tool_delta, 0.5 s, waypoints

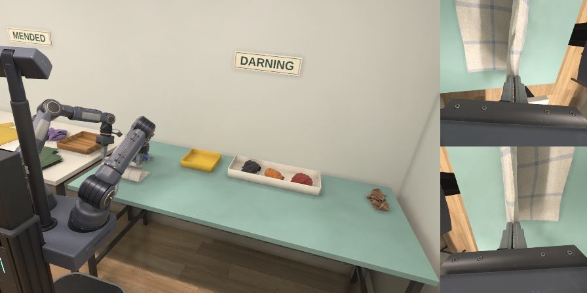R -414 760 1435, -9 95 -29, 26 30 92, 2. L -642 760 1504, -8 95 -29, -26 -30 -92, 2. Base. Camera 861, 3 40 92, 100 -8 0

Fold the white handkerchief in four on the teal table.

R499537515510500500502 L502462514490500500501
